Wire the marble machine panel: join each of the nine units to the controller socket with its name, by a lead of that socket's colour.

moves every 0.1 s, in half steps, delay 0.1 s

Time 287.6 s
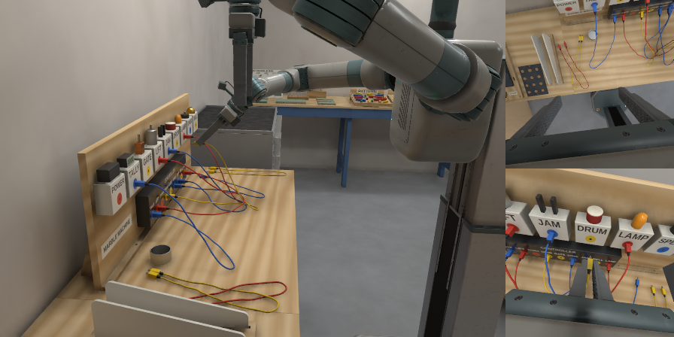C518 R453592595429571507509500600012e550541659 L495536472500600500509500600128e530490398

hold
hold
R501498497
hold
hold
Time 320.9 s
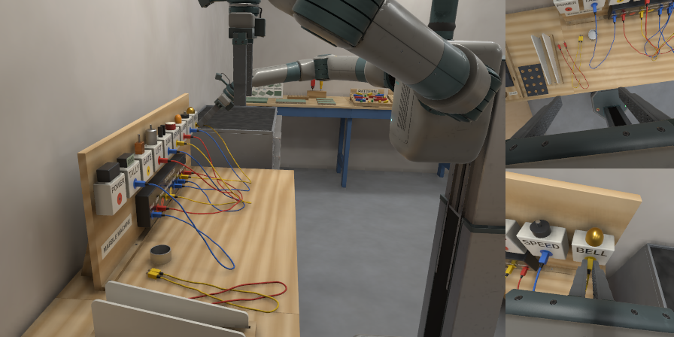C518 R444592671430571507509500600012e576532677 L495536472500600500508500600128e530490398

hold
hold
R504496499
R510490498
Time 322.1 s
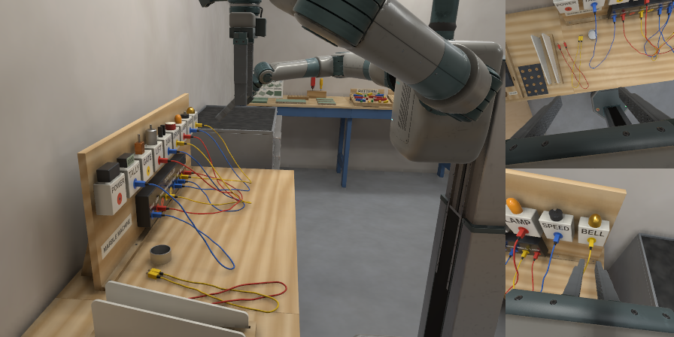C518 R466585669430571507509499600024e594529683 L495535472500600500509500600128e530490398

R584494490
R557496492
R532498494
hold
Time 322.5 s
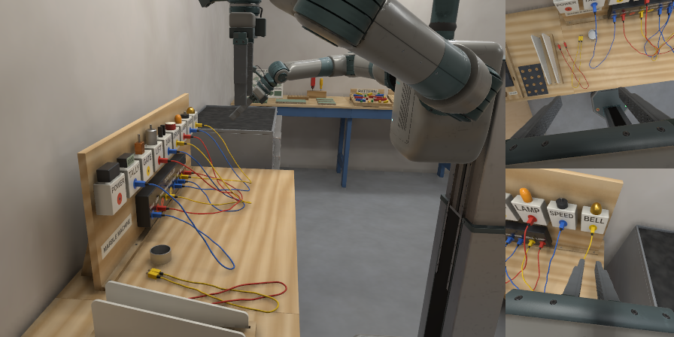C518 R479584668430571507509499600024e608529686 L495535472500600500509500600128e530490398

hold
hold
hold
hold
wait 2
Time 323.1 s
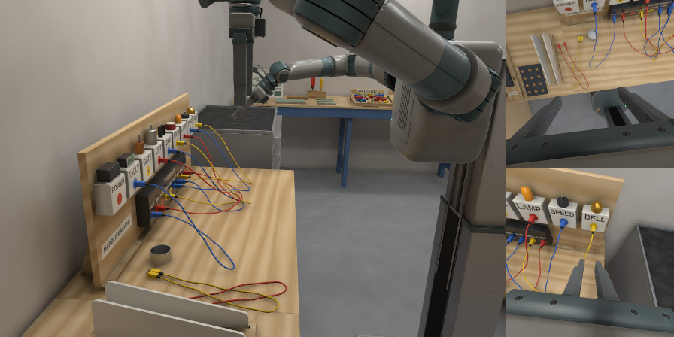C518 R480584668430571507509500600024e609528686 L495535473500600500509500600128e530490398

R502496499 L503500501502498499500
L505502507506496498500
L507506517510494498500
L510510526516490496500
L515512537519486494500
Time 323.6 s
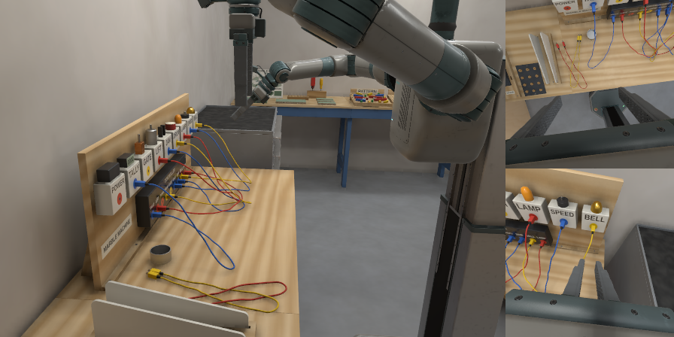C518 R480584668430571507509500600024e609528686 L495536474501600502507498600128e530490398

L519512546525482492500
L521510556530478488500e497520493
L524508566534474484500e498524490
L527506573537470481500e499526487
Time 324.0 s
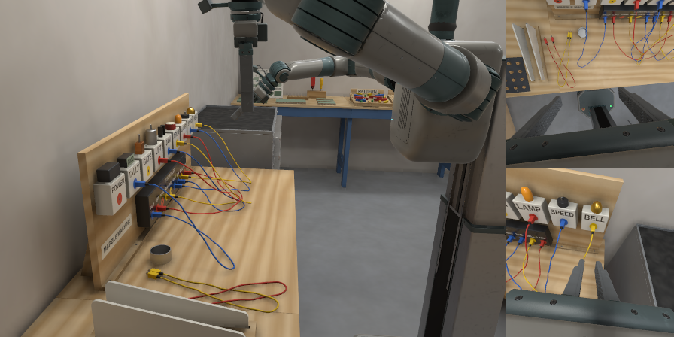C518 R480584668430571507509500600024e609528686 L497538481504599514498486599128e529493396

L530500580542466476500
L533494586545462473500
L532484591549458467500
L533472592551454460500
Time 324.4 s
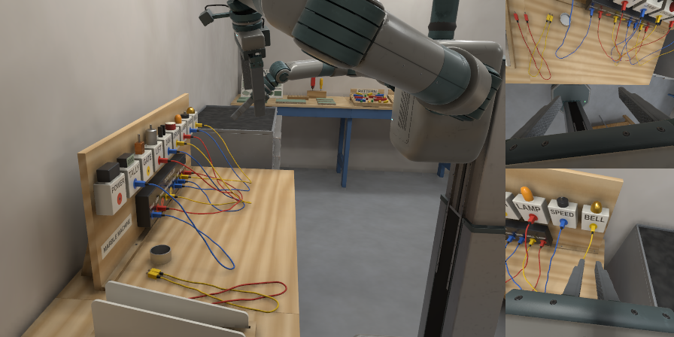C518 R480584668430571507509500600024e609528686 L502539494511593536478467592128e529498394

L531460593552452453500
L526448591554448448500
L520436587556446441500
L512424579557444432500
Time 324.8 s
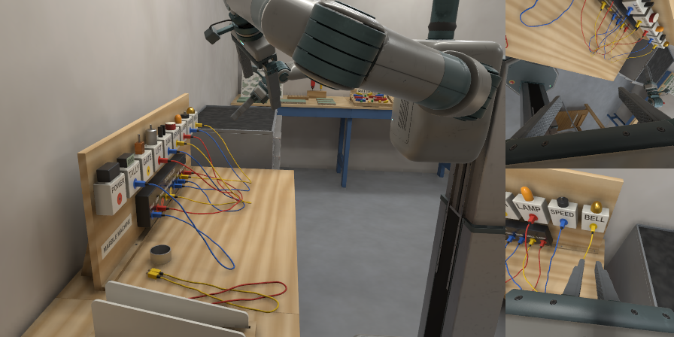C518 R480584668430571507509500600024e609528686 L506534509517576563447453571128e529505391

L502414568556444426500
L488404556557442417500
L474398543557442412500
L459398527559444405500
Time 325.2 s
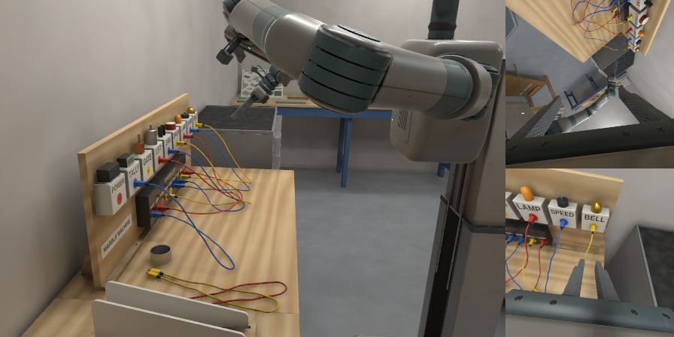C518 R480584668430571507509500600024e609528686 L507521521517546587413465535128e531512388

L444400510561446400500
L431406494561448394500
L417416475561450389500
L406432460561454385500
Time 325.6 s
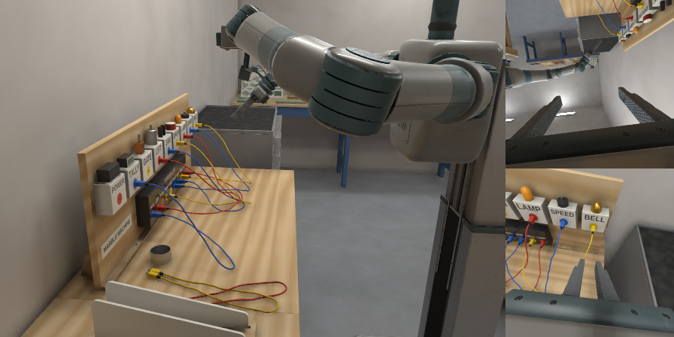C518 R480584668430571507509500600024e609528686 L499506525502509600401511501128e534519383

L396454445564456381500
L391476434565458379500
L389502422565460379500e521554483
L392528414565462379500
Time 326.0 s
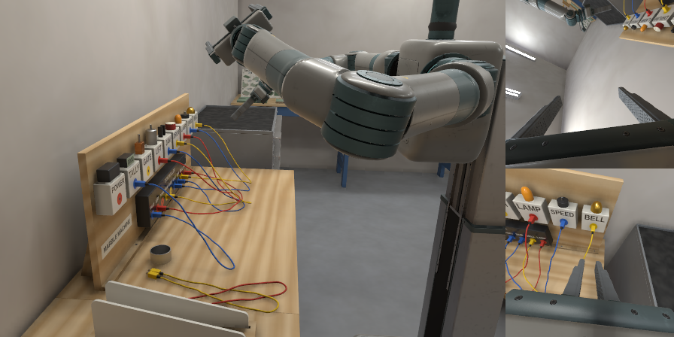C518 R480584668430571507509500600024e609528686 L483497518474483595429570494128e538526379

L396554408567462378500
L405578404568460380500e522536485
Re496494500 L418602404567460382500e522530485
L432624402564458386500e524528484
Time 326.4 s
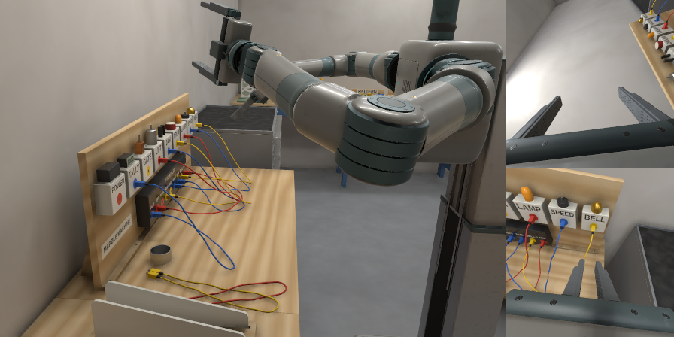C518 R480584668430571507509500600024e609529686 L466503504442479579488598517128e542533376

L450640402562456391500e524524484
L467652401558454397500e520522490
L484658403554452403500e521520487
L500658405548450410500e519518488
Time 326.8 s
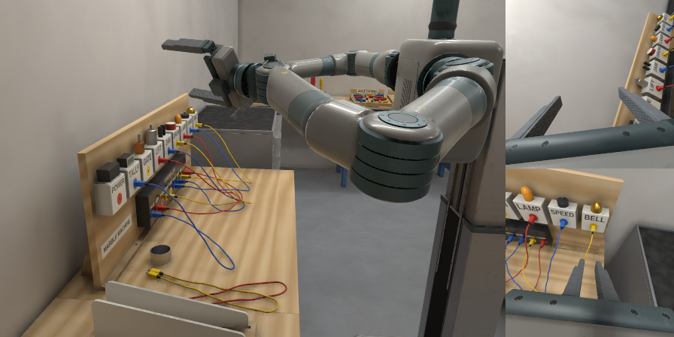C518 R480584668430571507509500600024e609528686 L456524489419499558536577552128e547537373

L516654407544450416500e520518490
L531650412538450424500e517516493
L542642416532450431500e516514491
L550632421528450437500e512510493
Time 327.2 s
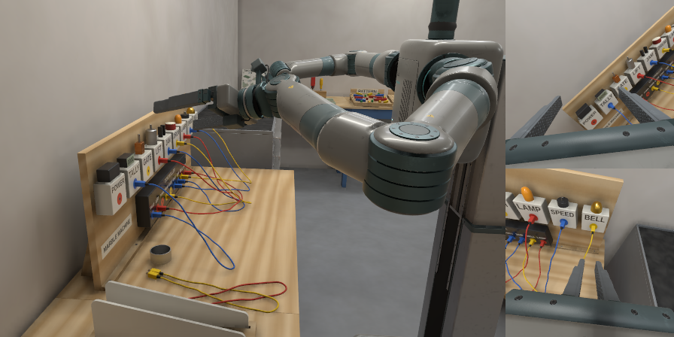C518 R480584668430571507509500600024e609528686 L457549474412528538547539579128e550540371

L557618427522454443500
L559604433518456449500
L561592439514460455500
L558578446510464461500
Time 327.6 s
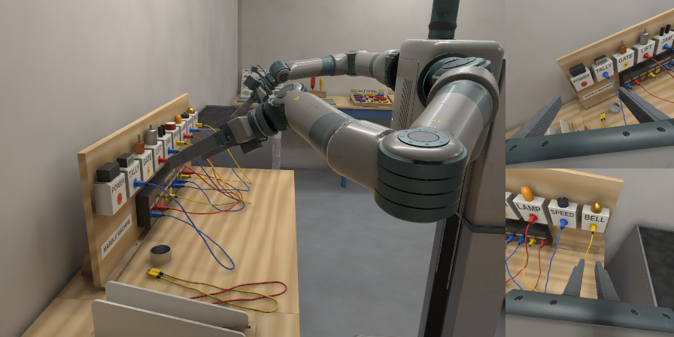C518 R480584668430571507509500600024e609528686 L465569463417552522532513594128e553542369

L554566452509470468500
L547552462507474474500
L539540467504478479500
L530528477503484486500
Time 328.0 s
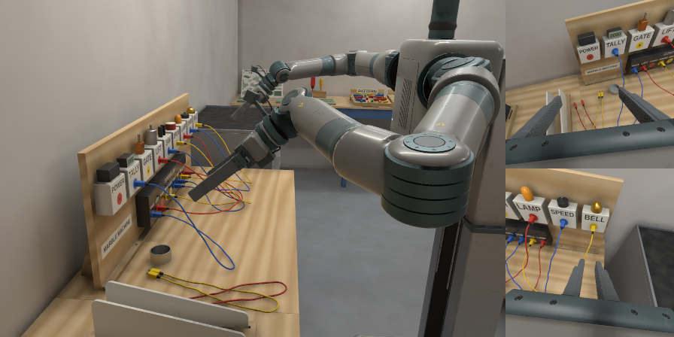C518 R480584668430571507509500600024e609528686 L474581455425566511516502599128e555543369

L520516485501490491500
hold
L505502496
hold
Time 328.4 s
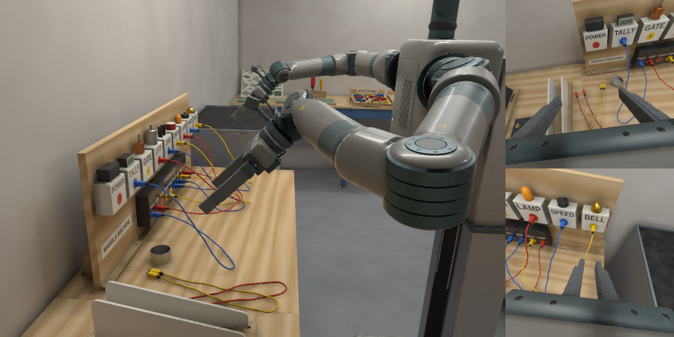C518 R480584668430571507509500600024e609528686 L477585452429570506509500600128e555544368

hold
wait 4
L491516504502504499460
L479534513502508499460
L461562522500516500460
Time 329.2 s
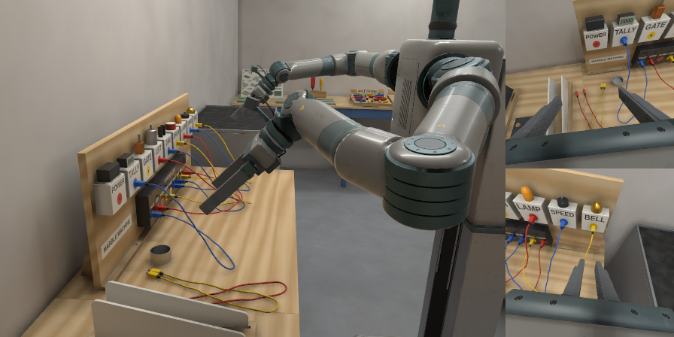C518 R480584668430571507509500600024e609528686 L477585452429571506509500600123e555544369

L449582529500520500460
R501498497 L440598533500524500460
L435604537501524502471e478544526
L436608539501526502500
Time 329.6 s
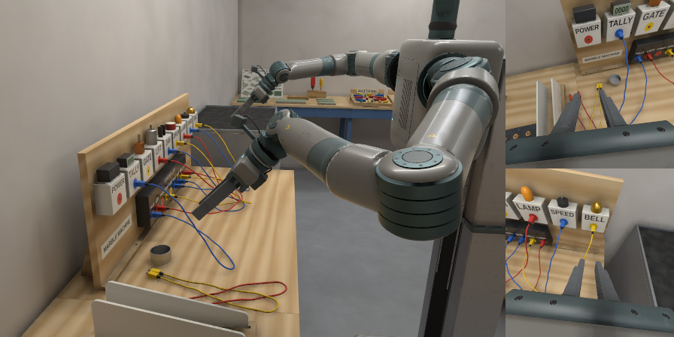C518 R480584668430571507509500600024e609528686 L470597456431571513518500598043e554549371

L438608538501526502500
L444614531501526502500
L451616524501526502500
L460618512500522500500
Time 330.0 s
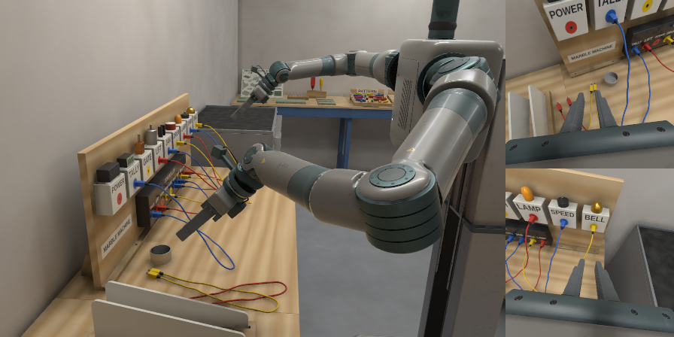C518 R480584668430571507509500600024e609528686 L459614462433571523532500595024e550556375

L466612507500516500500
L473594502500510500500e486536525
L481570501e487528522
L489540500
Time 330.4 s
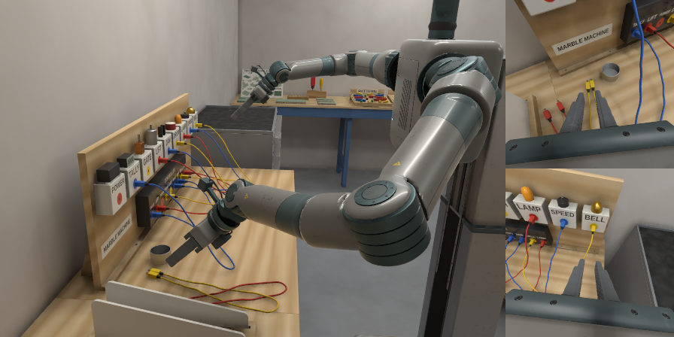C518 R480584668430571507509500600024e609528686 L453632464436571529542500591024e548564380

hold
hold
hold
hold
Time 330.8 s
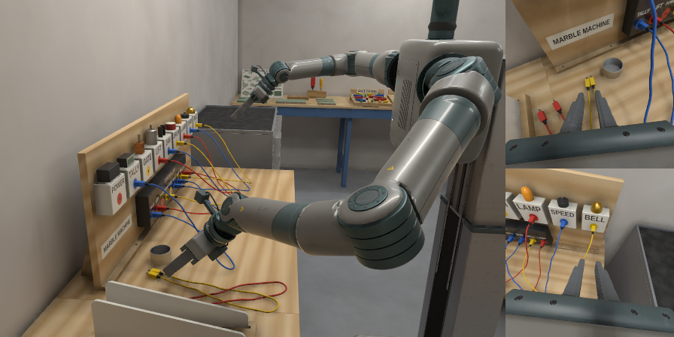C518 R480584668430571507509500600024e609528686 L452638464436571530542500591024e547565381

L486506497
L471514497
L460524497500498500500
L461528500
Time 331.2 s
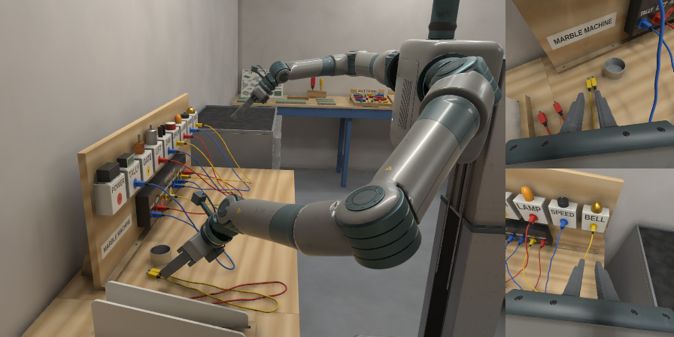C518 R480584668430571507509500600024e609528686 L449639464436571530542500591024e546566382

L470532501
L482530503
L492522501
hold
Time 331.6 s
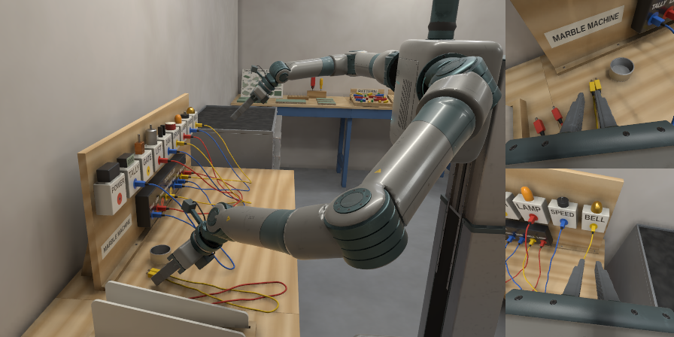C518 R480584668430571507509500600024e609528686 L444644465436571530542500591024e543568386

hold
hold
hold
L500502500500500500476
hold
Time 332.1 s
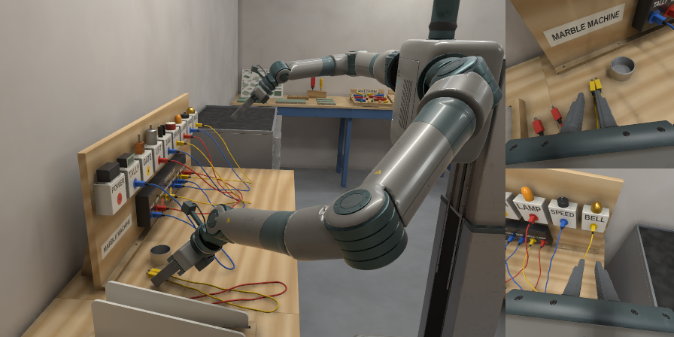C518 R480584668430571507509500600024e609528686 L444645464436571529542500591024e543569387

hold
hold
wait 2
L498492494500494500500
L497480488502488499500
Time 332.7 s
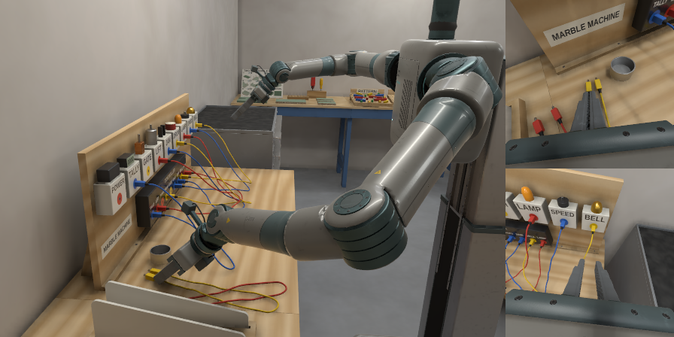C518 R480584668430571507509500600024e609528686 L444645464436571529542500591002e543569387

L495474483501484502500
L495472478501482502500
L496484474501480502500
L494496474500480500500
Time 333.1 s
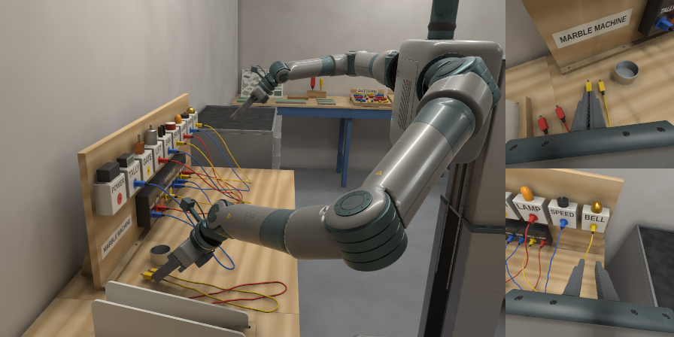C518 R480584668430571507509500600024e609528686 L443642463434571525535500594002e544570386

L495514478500484500500
L496522484500490500521
L499522492500494500500
hold
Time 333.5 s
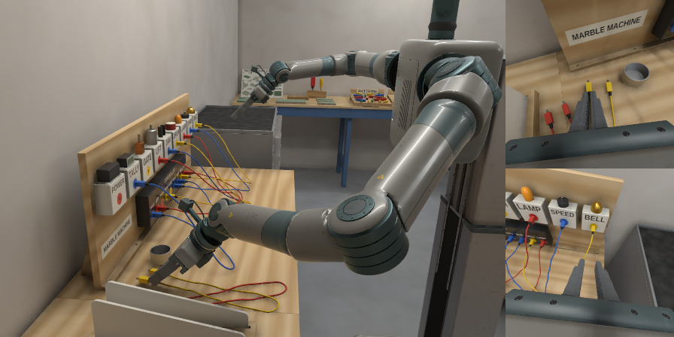C518 R480584668430571507509500600024e609528686 L442643459432571519526500596020e545572387

hold
L501496497
L497482499e489486500
L494464500
